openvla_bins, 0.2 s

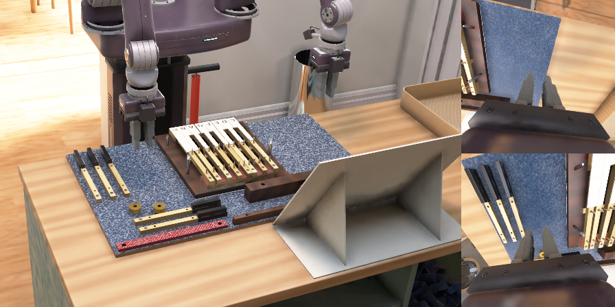R -208 -28 1810, -6 85 52, 91 -17 38, 21. L 247 -161 2018, -7 85 52, 91 -16 38, 21. Base. Camera 1919, 6 -85 -53

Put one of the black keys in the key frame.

99 138 129 130 129 127 57 128 128 128 128 128 128 57 128 128 128
